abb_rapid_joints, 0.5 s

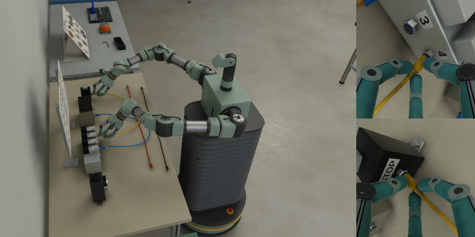R joints 102 56 -117 72 -104 43 10, 695 -475 56, 65 0 -76, -76 0 -65, 15, tips 0 -21 147, 11 5 145, -11 5 145. L joints 95 -4 -104 64 -142 77 56, 696 -85 58, 65 -2 -76, 76 -2 65, 16, tips 0 20 146, 11 -7 145, -12 -7 145. Torso joints 300. Base. Camera 726 1285 1400, -24 -70 -67, -96 27 6
T_ROB_R: MoveAbsJ [101.9,55.9,-116.7,71.8,-103.7,42.8,10.3], vmax, fine, tool0;
T_ROB_R: g_MoveTo 14.7;
T_ROB_R: Set_thumb [0.0,-20.7,146.8];
T_ROB_R: Set_index [11.5,5.3,144.8];
T_ROB_R: Set_middle [-11.5,5.4,144.6];
T_ROB_L: MoveAbsJ [94.6,-3.9,-103.9,64.4,-142.1,77.4,56.1], vmax, fine, tool0;
T_ROB_L: g_MoveTo 15.7;
T_ROB_L: Set_thumb [0.0,20.2,146.2];
T_ROB_L: Set_index [11.4,-7.0,144.8];
T_ROB_L: Set_middle [-12.3,-6.6,144.8];
Set_torso [299.8];
Set_base [0.0,0.0,0.0];

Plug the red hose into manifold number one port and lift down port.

T_ROB_R: MoveAbsJ [106.5,58.4,-117.7,76.8,-107.0,46.7,12.6], vmax, fine, tool0;
T_ROB_R: g_MoveTo 24.3;
T_ROB_R: Set_thumb [0.0,-20.4,146.7];
T_ROB_R: Set_index [17.9,10.1,146.7];
T_ROB_R: Set_middle [-17.7,10.2,146.8];
T_ROB_L: MoveAbsJ [98.0,-2.8,-103.7,69.1,-141.6,81.1,57.4], vmax, fine, tool0;
T_ROB_L: g_MoveTo 24.9;
T_ROB_L: Set_index [18.3,-10.3,146.6];
T_ROB_L: Set_middle [-17.9,-10.0,146.2];
